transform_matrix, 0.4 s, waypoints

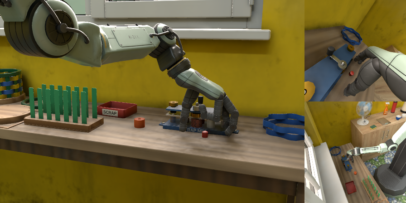R 521 -406 29, 0 -2 -100, -12 -99 2, 102, tips 20 -6 149, 30 116 152, 8 115 150, -13 48 80. Camera -351 -340 304, 97 9 -23, 9 -100 0
matrix: 0.993 -0.121 0.005 0.521 -0.121 -0.993 -0.017 -0.406 0.007 0.016 -1.000 0.029; gripper: 0.102; thumb: 0.020 -0.006 0.149; index: 0.030 0.116 0.152; middle: 0.008 0.115 0.150; ring: -0.013 0.048 0.080

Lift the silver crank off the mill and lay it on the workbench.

matrix: 0.993 -0.121 0.000 0.521 -0.121 -0.993 -0.009 -0.405 0.001 0.009 -1.000 0.048; gripper: 0.073; thumb: 0.020 0.011 0.149; index: 0.030 0.105 0.150; middle: 0.008 0.097 0.150
